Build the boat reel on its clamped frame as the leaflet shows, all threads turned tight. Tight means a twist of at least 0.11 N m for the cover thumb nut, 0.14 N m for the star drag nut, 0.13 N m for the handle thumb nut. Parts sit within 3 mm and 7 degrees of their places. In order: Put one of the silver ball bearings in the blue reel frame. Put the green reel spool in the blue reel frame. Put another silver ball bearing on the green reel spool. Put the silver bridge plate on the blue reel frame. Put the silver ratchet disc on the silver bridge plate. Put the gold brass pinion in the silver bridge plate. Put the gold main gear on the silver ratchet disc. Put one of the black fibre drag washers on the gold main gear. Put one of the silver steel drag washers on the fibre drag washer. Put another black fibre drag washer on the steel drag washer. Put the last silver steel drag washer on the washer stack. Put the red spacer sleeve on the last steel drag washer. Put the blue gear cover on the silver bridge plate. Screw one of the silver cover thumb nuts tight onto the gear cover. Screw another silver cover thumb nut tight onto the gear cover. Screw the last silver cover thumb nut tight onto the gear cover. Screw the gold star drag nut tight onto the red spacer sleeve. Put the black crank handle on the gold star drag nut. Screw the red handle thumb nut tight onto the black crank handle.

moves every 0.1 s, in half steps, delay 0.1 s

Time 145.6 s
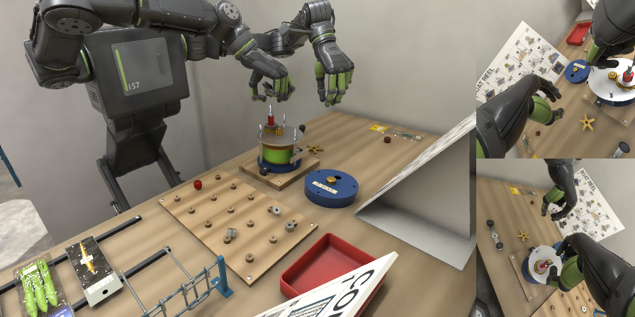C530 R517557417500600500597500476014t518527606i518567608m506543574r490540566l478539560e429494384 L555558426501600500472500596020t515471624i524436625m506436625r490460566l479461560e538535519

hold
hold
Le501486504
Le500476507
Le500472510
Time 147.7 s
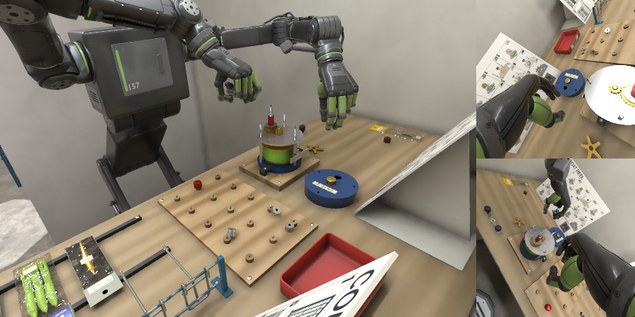C530 R494554410501600500595499467014t518527606i518567608m506543574r490540566l478539560e411489375 L552568407500600500491499600032t515476624i524430625m506430625r490460566l479461560e539524507

R405520475500512503500e430494475 L484544420499524498500
R426516480501510502500e445502478 L485540425500522500500
R448512486e459504485 L484536430500520500500
R471506494e480504492 L487530445497516500500
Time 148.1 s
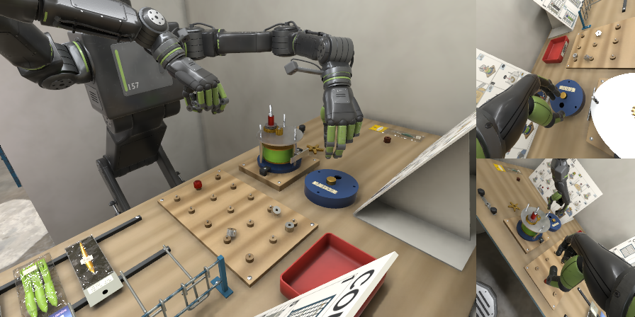C530 R476558405501600500592499461014t518527606i518567608m506543574r490540566l478539560e396488369 L549577390500600501508499600032t515476624i524430625m506430625r490460566l479461560e537529489

L490520463497510500500
L495506484
L498500497500502500500
R498498501
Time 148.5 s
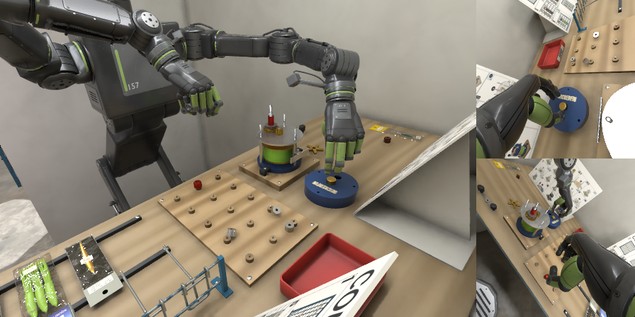C530 R474558404500600500592500461014t518527606i518567608m506543574r490540566l478539560e394488368 L547582383500600500515500599032t515476624i524430625m506430625r490460566l479461560e534533479

R497500500500502500500
R497500500
hold
hold
hold
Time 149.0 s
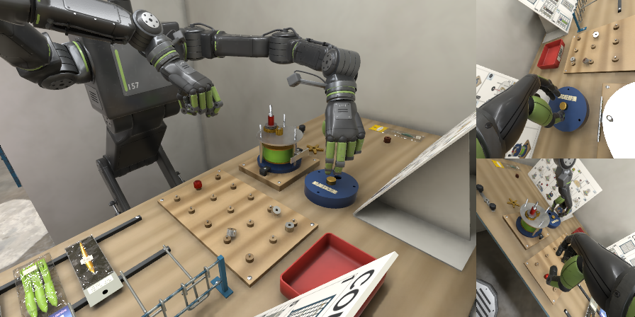C530 R474558404500600501592500460014t518527606i518567608m506543574r490540566l478539560e394488368 L548581383500600500515500599032t515476624i524430625m506430625r490460566l479461560e534533478

hold
hold
L500498503
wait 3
L500510497
L502524496
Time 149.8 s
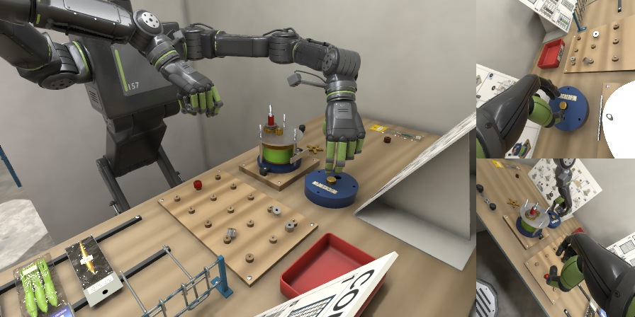C530 R474558404500600500592500460014t518527606i518567608m506543574r490540566l478539560e394488368 L548582383500600500515500599032t515476624i524430625m506430625r490460566l479461560e534533478

L501532494
R498498501 L500530497499500498500
L499522498
L498516501
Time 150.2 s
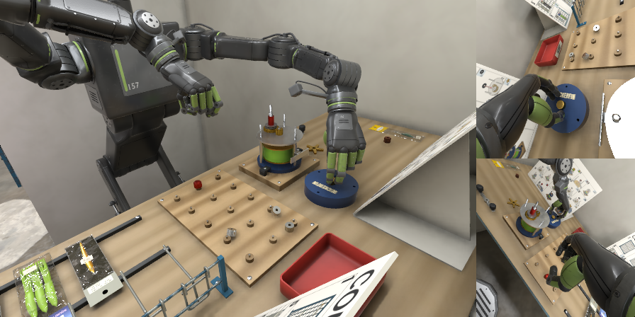C530 R474559404500600501592500460014t518527606i518567608m506543574r490540566l478539560e394488368 L549588382500600500515500599032t515476624i524430625m506430625r490460566l479461560e533536477

hold
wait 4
L500500503
hold
hold
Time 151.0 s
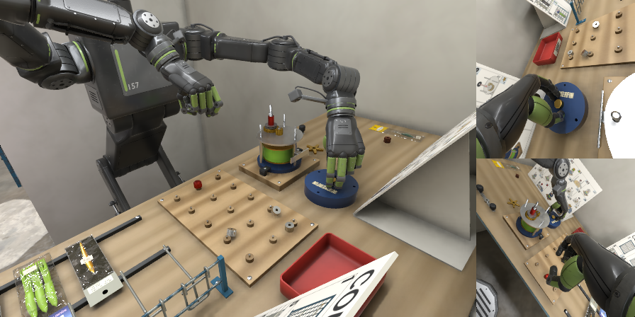C530 R474558404500600500592500460014t518527606i518567608m506543574r490540566l478539560e394488368 L549590382500600499515501599032t515476624i524429625m506430625r490460566l479461560e533537477

L498500501t500494500i500506500m500506500
Lt500498500i500502500m500501500
Lt501489498i499505499m500505499r500500498l500500498
Lt502480494i499510497m500509496r500500497l500500497
Lt503473491i498514496m499513495r500500497l501500497
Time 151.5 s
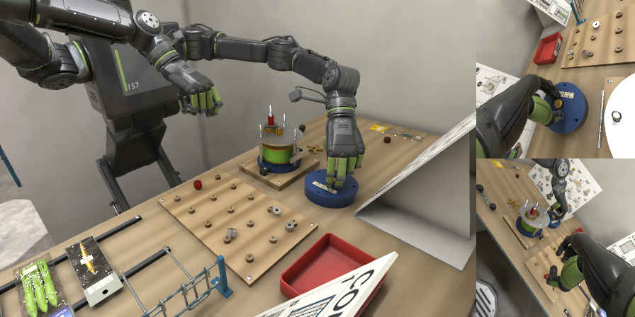C530 R474558404500600501592500460014t518527606i518567608m506543574r490540566l478539560e394488368 L549590382500600499515501599024t515472624i524432625m506433625r490460566l479461559e533538477

Lt502480492r500500497l501499497
Lt502480492i499511497m499510496r500500497
L498492501t502480492i499512497r500500497l500500498
L497486500m500510497r500500497l500500498
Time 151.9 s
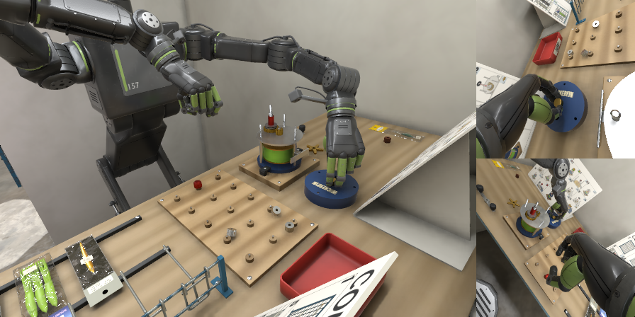C530 R474558404500600500592500460014t518527606i518567608m506543574r490540566l478539560e394488368 L549590382500600499515501599012t516464622i523436624m505438623r490460561l479460555e533538477

L497478500t502479492i498513496m500511497l500500498
L496474501i497514495r500499497l500499498
L498474501t502478491i497515495m500511495l500499498
L498478501
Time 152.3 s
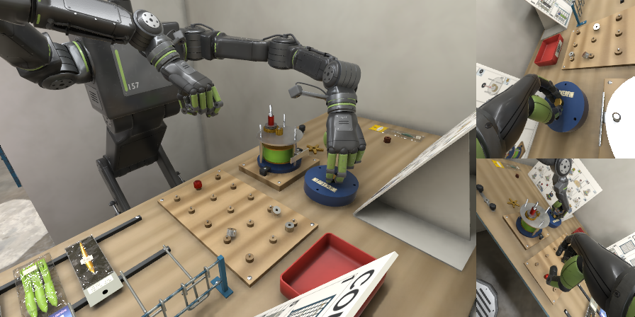C530 R474558404500600501592500460014t518527606i518567608m506543574r490540566l478539560e394488368 L549587382500600500515500599011t516464623i524436625m505439624r490460558l479460553e533536477

L498486501
L496492501m501511495r499499499l500499499
hold
L498496501
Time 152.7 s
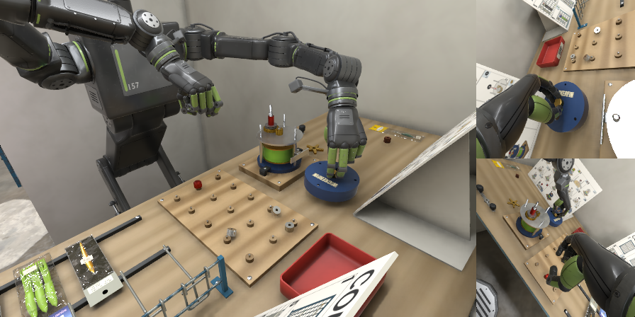C530 R474558404500600500592500460014t518527606i518567608m506543574r490540566l478539560e394488368 L549585382500600500515500599011t516464623i523436625m505439624r490459557l478459551e533535477

L498492501500498500500t501478491r500498499e500488497
L492472506500486500500e507474513
L487448512499472498500
L482420520498456497500
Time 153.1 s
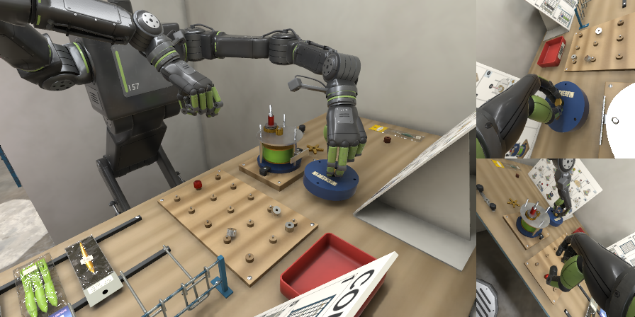C530 R474559404500600501592500460014t518527606i518567608m506543574r490540566l478539560e394488368 L548583382500600500511500599012t516464623i524437625m506439625r490457556l478458551e534532478

L478404524499446496500
L476392525498440497500
L475392523499438498500
L476394525499436498500e487426502
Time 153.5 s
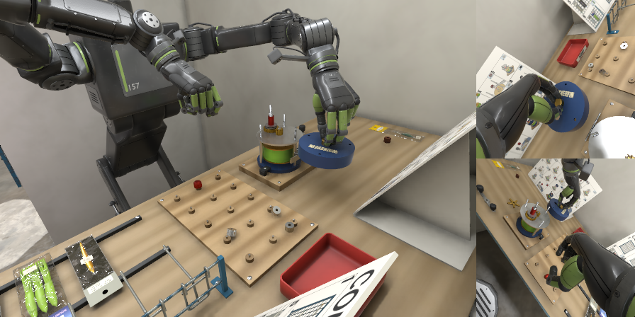C530 R474558404500600500592500460014t518527606i518567608m506543574r490540566l478539560e394488368 L544564387503600499474502596012t516464623i524437625m506439625r490457556l478458551e536519487

L472396526499434498500e480424492
L471400528499434498500e475428486
L467412534499436498500
L454446548499442498500
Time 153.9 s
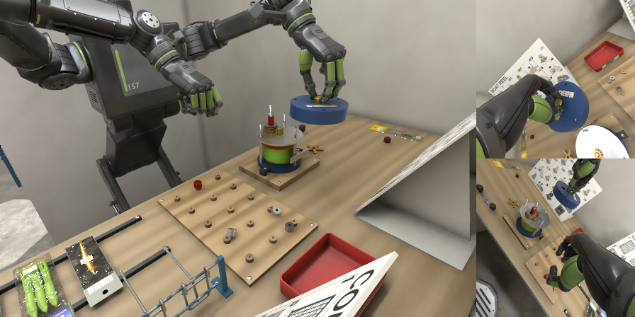C530 R474558404500600501592500460014t518527606i518567608m506543574r490540566l478539560e394488368 L539542393504600499432503573012t516464623i524437625m506439625r490457556l478458551e533503487

L440484563502446499500
L438520567502444499500
L441540562502444499500e489488481
L454540548503454500500e485482479
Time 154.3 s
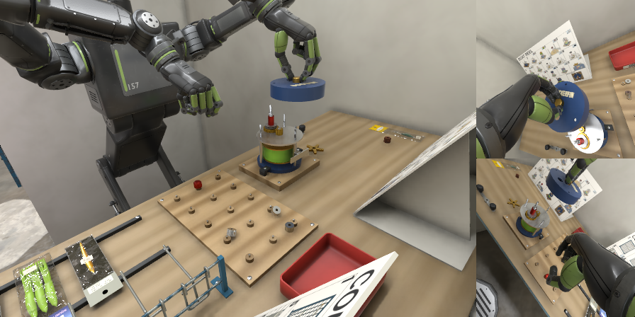C530 R474558404500600501592500460014t518527606i518567608m506543574r490540566l478539560e394488368 L528538405506600500408506538012t516464623i524437625m506439625r490457556l478458551e530496486

L466530535503468500500e483478483
L480516520503482500500e489484491
hold
hold
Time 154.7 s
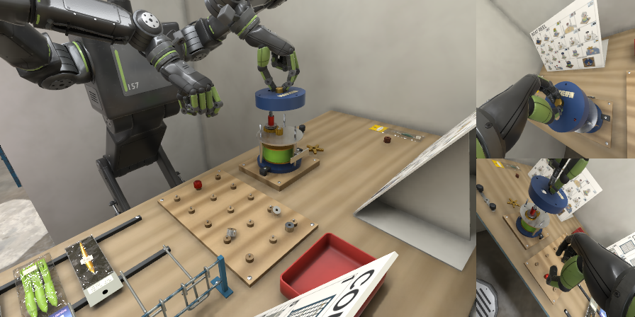C530 R474559404500600501592500460014t518527606i518567608m506543574r490540566l478539560e394488368 L521544413506600502401506513012t516464623i524437625m506439625r490457556l478458551e527492484

hold
L498498501
hold
hold
L498502501504496502500
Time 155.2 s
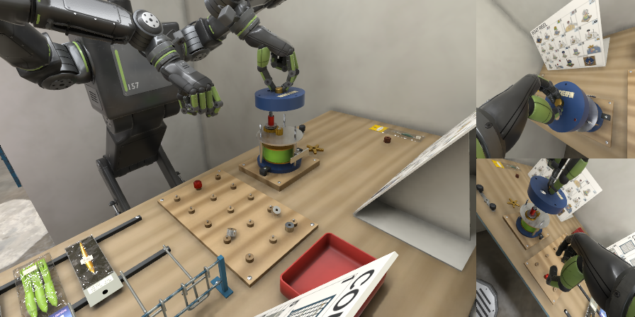C530 R474558404500600501592500460014t518527606i518567608m506543574r490540566l478539560e394488368 L521545413506600503401505513012t516464623i524437625m506439625r490457556l478458551e527492483

L500508500507494503500e491492487
L499526498e491490487
L497540500e497502490
L497542502500500500500
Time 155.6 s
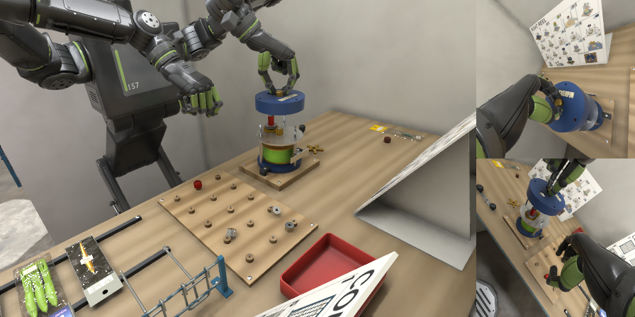C530 R474558404500600501592500460014t518527606i518567608m506543574r490540566l478539560e394488368 L521548413505600506401504510012t516464623i524437625m506439625r490457556l478458551e525491481

L498536504
L498528501
L498520501
hold
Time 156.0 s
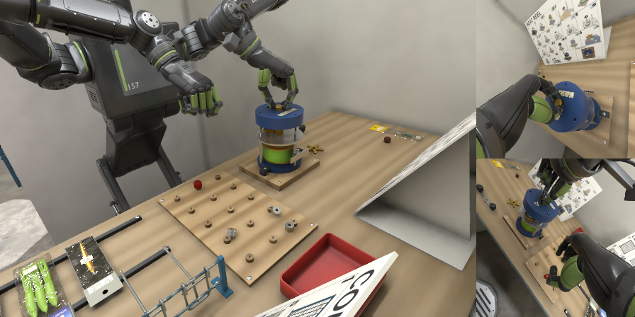C530 R474558404500600501592500460014t518527606i518567608m506543574r490540566l478539560e394488368 L521556413504600507401504510012t516464623i524437625m506439625r490457556l478458551e526494480

L498502501
L498498501
hold
L498498501
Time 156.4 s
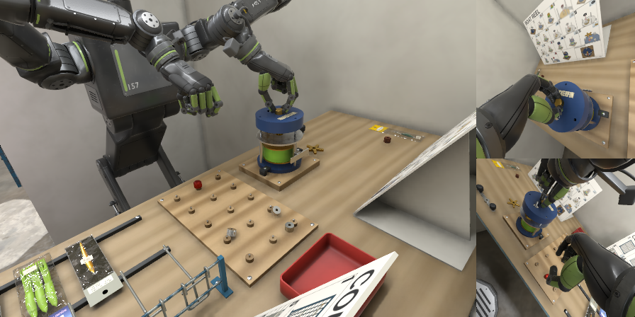C530 R474558404500600501592500460014t518527606i518567608m506543574r490540566l478539560e394488368 L521558413504600507401504510012t516464623i524437625m506439625r490457556l478458551e527495479

L498510501
L498522501
L498524501
L497520502
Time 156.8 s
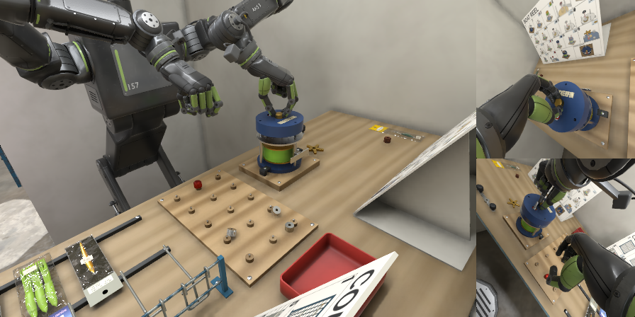C530 R474558404500600501592500460014t518527606i518567608m506543574r490540566l478539560e394488368 L521561413505600507401504510012t516464623i524437625m506439625r490457556l478458551e527496479

L497512502
L498502501
hold
hold
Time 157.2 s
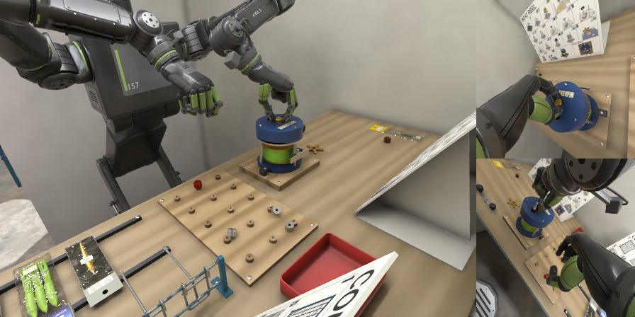C530 R474558404500600501592500460014t518527606i518567608m506543574r490540566l478539560e394488368 L521564413504600507401504510012t516464623i524437625m506439625r490457556l478458551e528498478

L498502501
L498508501
L498506501
hold
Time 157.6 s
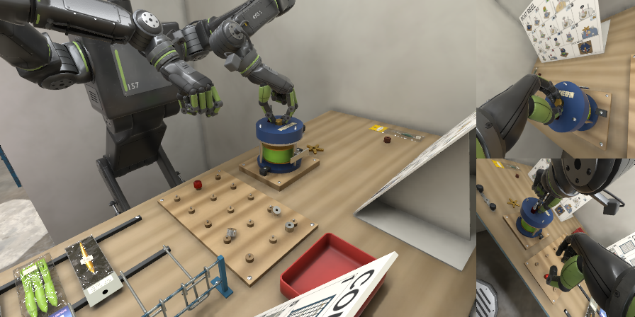C530 R474558404500600501592500460014t518527606i518567608m506543574r490540566l478539560e394488368 L521565413504600507401504510012t516464623i524437625m506439625r490457556l478458551e528498478

hold
L498500501t501488496i499508498m500506498
Lt500501500i500501500m500501500
Lt500502500i500498500m500498500
Lt500504500i500496500m500496500
Lm500496500
hold
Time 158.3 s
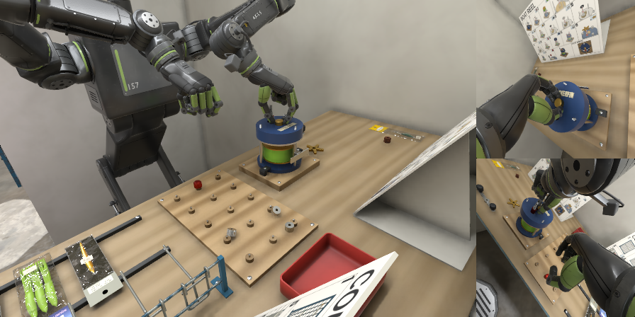C530 R474558404500600501592500460014t518527606i518567608m506543574r490540566l478539560e394488368 L521565413504600507401504510018t516467623i524434625m506436625r490457556l478458551e528499478

Li499500500
Lt500503501
L498490501
L498478501e495486504
L498460501t500503500r500502502l500501502e492478506
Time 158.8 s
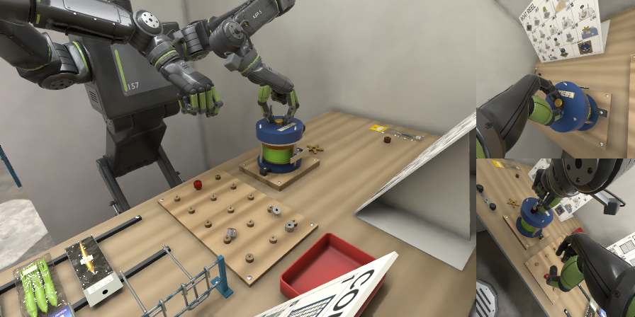C530 R474558404500600501592500460014t518527606i518567608m506543574r490540566l478539560e394488368 L521564413504600507401504510021t515470624i523433625m506434625r490457556l478458551e528498478

L498446501t500503500i501500500m500499500r500501504l500501503e491474509
L498446501r500502507l501503504
L498456501t500502501l501501505
L498472501r500500504
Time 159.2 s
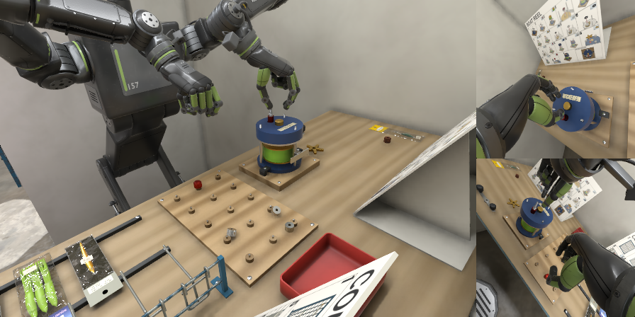C530 R474558404500600501592500460014t518527606i518567608m506543574r490540566l478539560e394488368 L521554413504600507401504510025t515473624i524433625m506433625r490459561l478461555e526493480

Lr500500502l500500503
Lr500500502
Ll500500502
Lr500501501
Lr500501501e492488499
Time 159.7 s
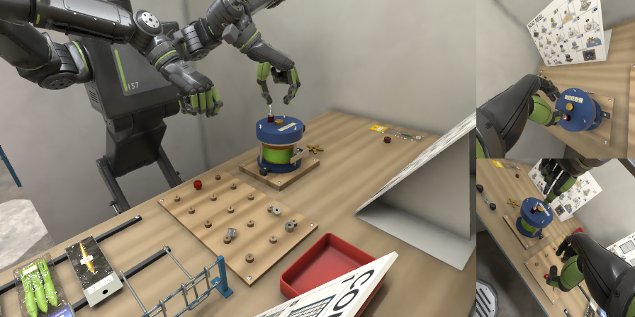C530 R474558404500600501592500460014t518527606i518567608m506543574r490540566l478539560e394488368 L521552413504600507401504510026t515474625i524433625m506433625r490459565l478461559e526492481

Le480468500
Lr500500501e471454501
Le466450500
Le463452497
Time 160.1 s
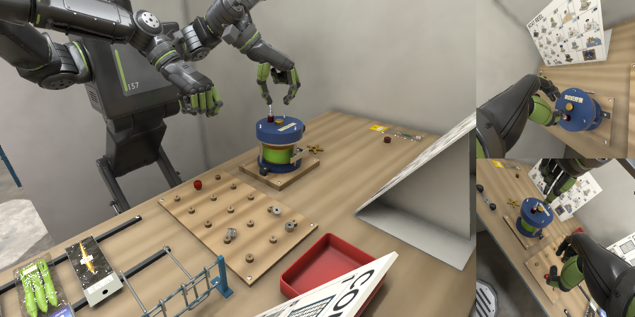C530 R474558404500600501592500460014t518527606i518567608m506543574r490540566l478539560e394488368 L521552413504600506401504510026t515474625i524433625m506433625r490460566l478461559e522486481

Le470464497
hold
hold
hold
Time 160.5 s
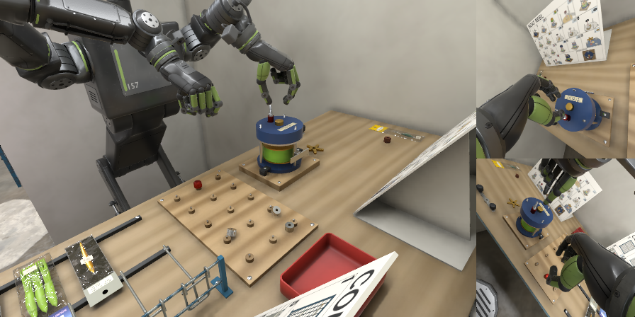C530 R474558404500600501592500460014t518527606i518567608m506543574r490540566l478539560e394488368 L521552413504600506401504510026t515474625i524433625m506433625r490460566l478461559e516479481

L498498480500504500500
L496498454500510500500
L496498426498516501500
L495500408497520502500
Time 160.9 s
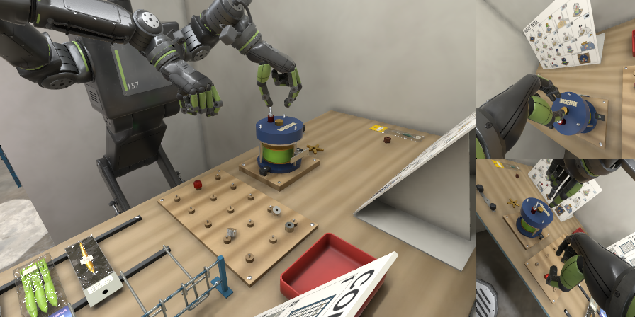C530 R474558404500600500592500460014t518527606i518567608m506543574r490540566l478539560e394488368 L521552406504600506401503515026t515474625i524433625m506433625r490460566l478461559e516480477

L493504399497522502500
L494510400497522502500e489546437
L494522403497522502500e489554437
L495538408496522501500
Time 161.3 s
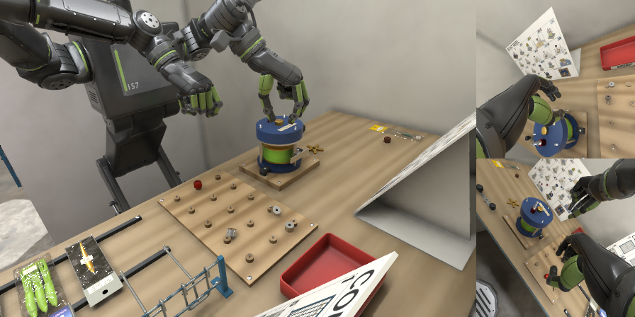C530 R474559404500600501592500460014t518527606i518567608m506543574r490540566l478539560e394488368 L520554384503600504405501531026t515474625i524433625m506433625r490460566l478461559e513487464

L495552415496524501500
L495564422497526502500
L497574431497524502500
L497580438497522502500
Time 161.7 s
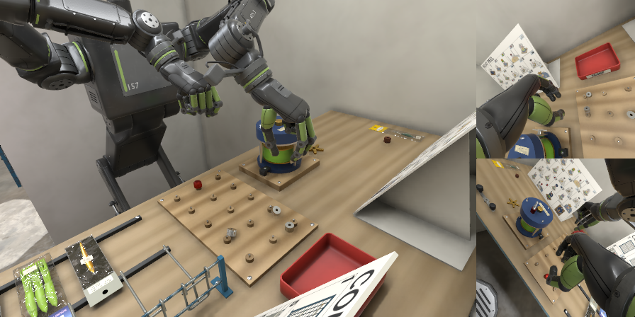C530 R474558404500600501592500460014t518527606i518567608m506543574r490540566l478539560e394488368 L519566366502600503412500547026t515474625i524433625m506433625r490460566l478461559e510500452

L496580444497522502500
L497574448496520501500
L496560461496514501500e487576475
L498542474497510502500e491562484
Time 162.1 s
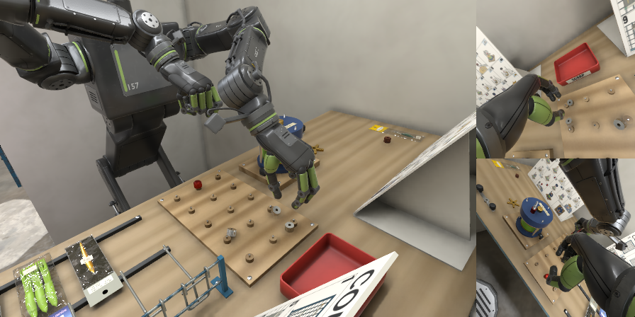C530 R474558404500600501592500460014t518527606i518567608m506543574r490540566l478539560e394488368 L519583353501600501420500560026t515474625i524433625m506433625r490460566l478461559e506515443

L502522489498506501500e494536492
hold
hold
hold
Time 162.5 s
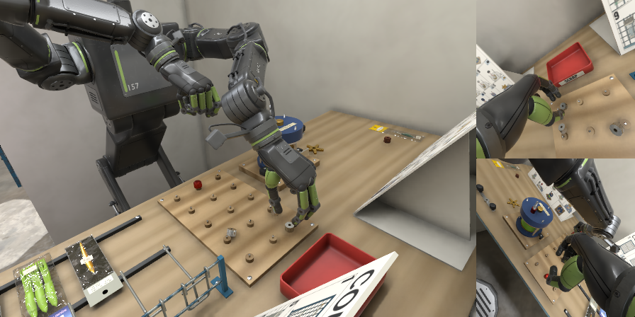C530 R474558404500600501592500460014t518527606i518567608m506543574r490540566l478539560e394488368 L518587350500600501422499563026t515474625i524433625m506433625r490460566l478461559e505524441

L500498503
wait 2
L500496503500506500500
L502496503500512500500
L502494503498516501500e519514513
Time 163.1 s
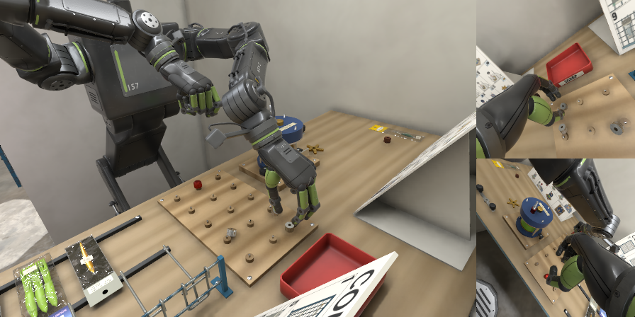C530 R474558404500600501592500460014t518527606i518567608m506543574r490540566l478539560e394488368 L519587350500600500424500565026t515474625i524433625m506433625r490460566l478461559e505524441

L504494505498518501500
L504496505499516498500
L502496503499512498500
L500496503500506500500
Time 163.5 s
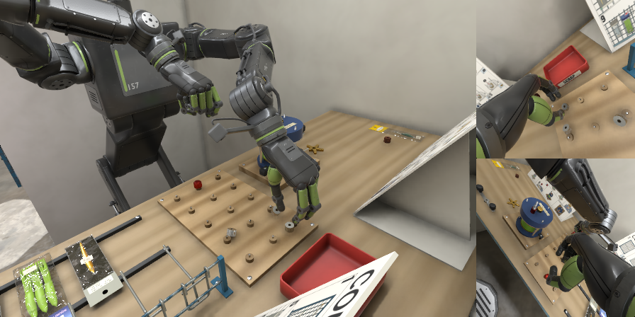C530 R474558404500600501592500460014t518527606i518567608m506543574r490540566l478539560e394488368 L519587350500600500433500574026t515474625i524433625m506433625r490460566l478461559e509525444

hold
hold
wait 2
L498512501
L497526502
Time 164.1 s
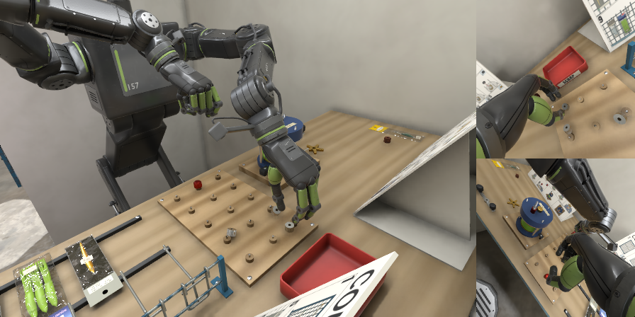C530 R474558404500600501592500460014t518527606i518567608m506543574r490540566l478539560e394488368 L519587350500600500434500575026t515474625i524433625m506433625r490460566l478461559e510525445

L497532502500502500500
L498528504
L500522503
L500514503
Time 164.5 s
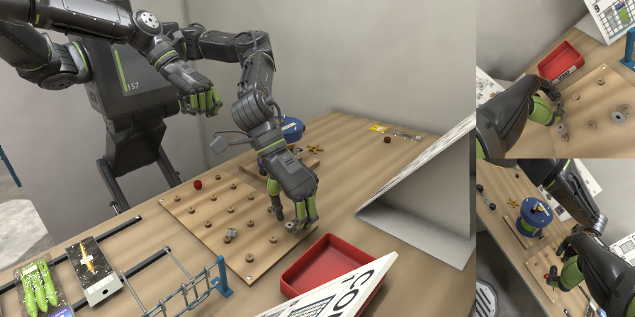C530 R474558404500600501592500460014t518527606i518567608m506543574r490540566l478539560e394488368 L519593350500600500434500576026t515474625i524433625m506433625r490460566l478461559e509529444

L500508503
hold
Lt500499500
hold
Lt500494500i500506500m500505500
Li500510500m500510500
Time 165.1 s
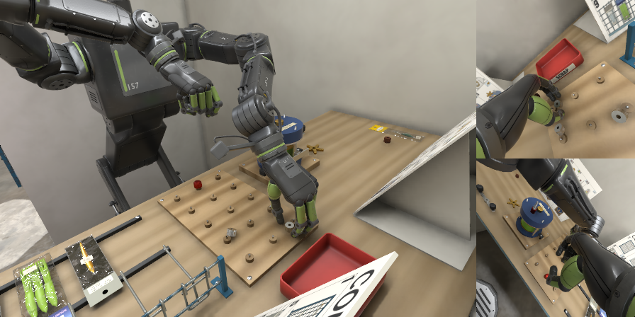C530 R474558404500600501592500460014t518527606i518567608m506543574r490540566l478539560e394488368 L519595350500600500434500576026t515474625i524433625m506433625r490460566l478461559e509530444

Lt500494500i500505500m500505500
Lt500494500i499505500m500505500
Lt500494500m500503500
Lt500494498i499502499m500503499
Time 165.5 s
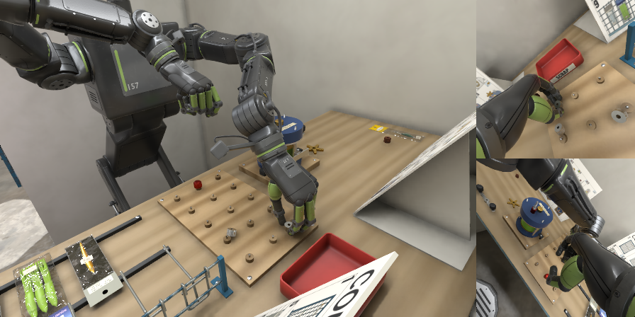C530 R474558404500600501592500460014t518527606i518567608m506543574r490540566l478539560e394488368 L519595350500600500434500576013t515469625i524441625m506440625r490460566l478461559e509530444

Lt501485494i499506497m500506496r500500497l501500498
Lt502479491i498509496m499509495
Lt502479491i498510496m499510495r500500497l501500497
L498492504t502479492i498511496m499511495r500500497
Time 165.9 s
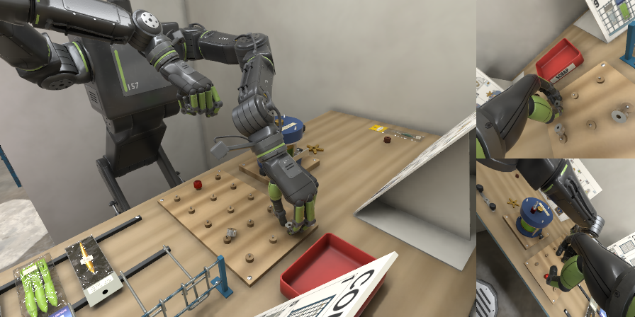C530 R474558404500600501592500460014t518527606i518567608m506543574r490540566l478539560e394488368 L519595350500600500434500575009t516465624i524442625m506441625r490460564l479461558e509530444

L500484503i498512496m500512495r500500497l501500498
L500478503r500500497l500500498
L500476503t501486495i499507497m500508496r500500497l500500498
L498476501m500508496l500500498
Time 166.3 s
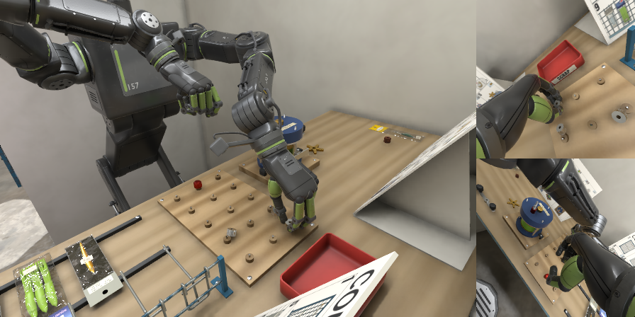C530 R474558404500600501592500460014t518527606i518567608m506543574r490540566l478539560e394488368 L519593350500600500434500576008t516465624i523443625m506441625r490460561l479460555e509529444

L501478502t500486495r500499497l500499498
L500486503i498507498l500499498
hold
L500498503
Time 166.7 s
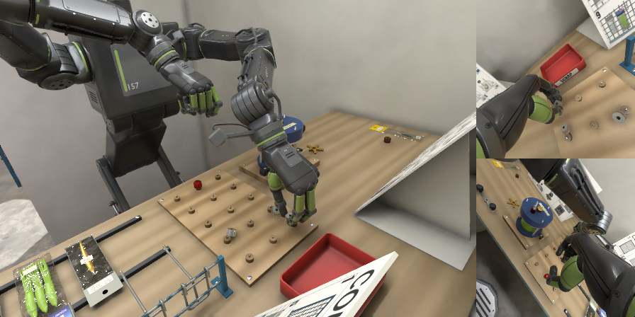C530 R474558404500600501592500460014t518527606i518567608m506543574r490540566l478539560e394488368 L519589350500600500434500576009t515465624i524443625m506441625r490459557l479460552e510527445

Lt501485495r499499499l500499499
hold
Lt501484494m499509496r500499499
L500488510500492500500t502483494i499508497r500498499
L503470525498478501500e509472509
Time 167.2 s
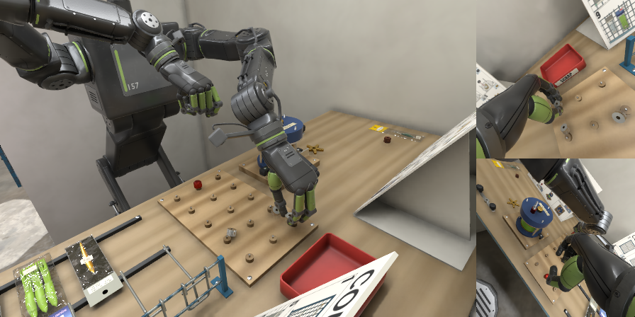C530 R474558404500600501592500460014t518527606i518567608m506543574r490540566l478539560e394488368 L519589350500600500434500576009t515466624i523443625m506441625r490458556l478458551e510527445

L506450542500464500500i498508497e512456513
L505432558500450500500t502482493m500510495e512446516
L507424567500440500500t502480492i498510496m500511494
L507420571500436500500t502478492
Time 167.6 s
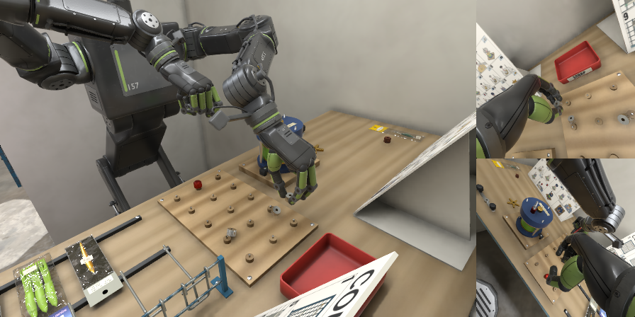C530 R474558404500600501592500460014t518527606i518567608m506543574r490540566l478539560e394488368 L520580358500600499417500556008t515465624i523443625m505441625r490457556l478458551e513519448

L508424576501434502500t502479492
L509426580503430500500m500512495e497454512
L510436585503428500500e499458516
L510446592502430499500e509470523
